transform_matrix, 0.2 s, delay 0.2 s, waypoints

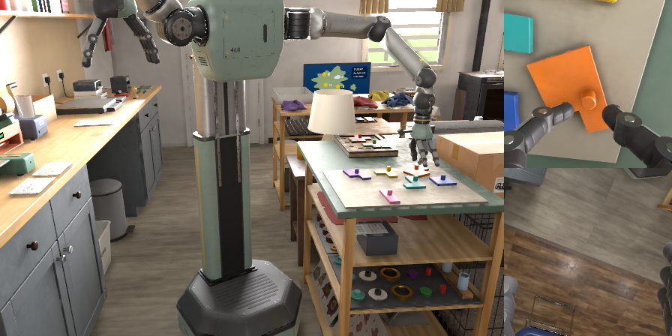R 430 -505 1295, 0 0 -100, 0 100 0, 126, tips 0 -75 145, 23 74 147, 0 74 147, -23 74 147. L 395 601 843, 0 0 -100, -92 40 0, 25, tips 0 22 145, 23 -102 129, 0 -21 146, -23 -103 129. Base. Camera 1422 -738 1365, -82 47 -33, 50 86 -2
right matrix: -1.000 0.000 -0.002 0.430 0.000 1.000 0.001 -0.505 0.002 0.001 -1.000 1.295; gripper: 0.126; thumb: 0.000 -0.075 0.145; index: 0.023 0.074 0.147; middle: 0.000 0.074 0.147; ring: -0.023 0.074 0.147
left matrix: -0.398 -0.918 0.001 0.395 -0.918 0.398 0.001 0.601 -0.002 0.000 -1.000 0.843; gripper: 0.025; thumb: 0.000 0.022 0.145; index: 0.023 -0.102 0.129; middle: 0.000 -0.021 0.146; ring: -0.023 -0.103 0.129
base: 0.000 0.000 0.000

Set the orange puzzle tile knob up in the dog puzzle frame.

right matrix: -1.000 -0.001 -0.002 0.430 -0.001 1.000 0.002 -0.505 0.002 0.002 -1.000 1.295
left matrix: -0.398 -0.917 0.001 0.395 -0.917 0.398 0.002 0.601 -0.002 0.000 -1.000 0.821; index: 0.023 -0.102 0.130; middle: 0.000 -0.021 0.147
base: -0.001 0.000 0.000
